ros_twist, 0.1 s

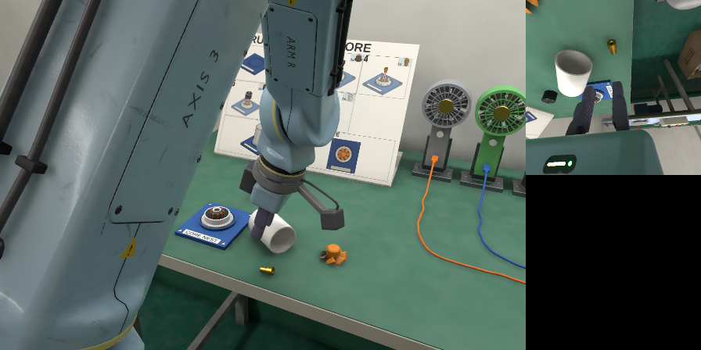R 471 33 75, -1 28 -96, -100 -6 -1, 26. Camera 23 -191 421, 80 39 -46, 44 -90 0

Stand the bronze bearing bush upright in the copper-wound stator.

twist: {linear: {x: -0.042, y: -0.077, z: -0.068}, angular: {x: 0.14, y: 0.01, z: -0.02}}
gripper: {position: 0.026}
